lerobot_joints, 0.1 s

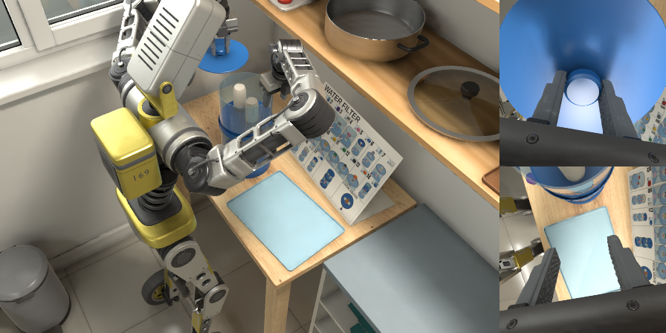R joints 135 27 -117 105 -45 65 154, 385 -36 1172, 1 26 -97, 100 -3 0, 52. L joints 105 60 -78 111 106 -110 -52, 380 262 1170, 0 0 -100, 96 -28 0, 35. Torso joints 476. Base. Camera -286 -911 2134, 36 55 -75, 83 -56 0
{"right_j1.pos": 135.5, "right_j2.pos": 26.7, "right_j3.pos": -116.9, "right_j4.pos": 105.4, "right_j5.pos": -45.4, "right_j6.pos": 64.9, "right_j7.pos": 154.3, "right_grip.pos": 47, "left_j1.pos": 104.8, "left_j2.pos": 59.9, "left_j3.pos": -78.4, "left_j4.pos": 111.1, "left_j5.pos": 106.4, "left_j6.pos": -110.0, "left_j7.pos": -51.6, "left_grip.pos": 32, "t1.pos": 476.1, "forward.pos": 0.0, "left.pos": 0.0, "turn_left.pos": 0.0}

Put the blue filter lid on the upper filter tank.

{"right_j1.pos": 135.6, "right_j2.pos": 26.8, "right_j3.pos": -116.8, "right_j4.pos": 105.3, "right_j5.pos": -45.3, "right_j6.pos": 65.2, "right_j7.pos": 154.2, "right_grip.pos": 47, "left_j1.pos": 106.3, "left_j2.pos": 52.0, "left_j3.pos": -81.2, "left_j4.pos": 110.8, "left_j5.pos": 107.7, "left_j6.pos": -106.3, "left_j7.pos": -44.2, "left_grip.pos": 0, "t1.pos": 474.8, "forward.pos": 0.1, "left.pos": 0.0, "turn_left.pos": 0.0}
